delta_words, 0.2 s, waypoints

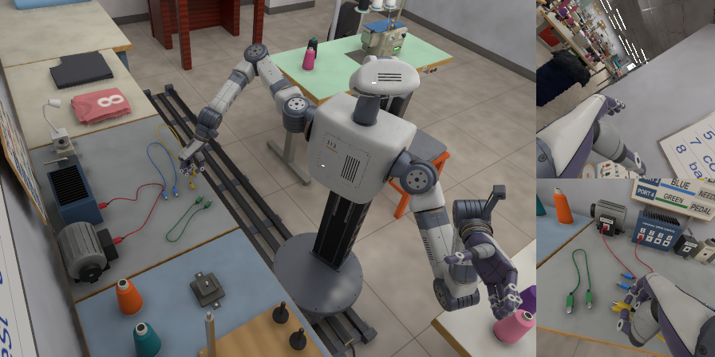R -204 995 981, 19 92 -34, -91 4 -41, 1, tips 17 35 106, 18 57 108, 7 45 63, -10 43 56, -22 42 51. L 437 584 337, -78 -13 -61, -61 -1 79, 96, tips 15 12 123, 21 -106 124, 4 -106 125, -13 -107 122, -28 -104 102. Base. Camera 1851, 6 71 70, 100 -8 0

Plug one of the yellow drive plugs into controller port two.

R left 27 near 10 cw 9 tipright 3 close 1t501506497i501495497m500500500l500500500 L right 0
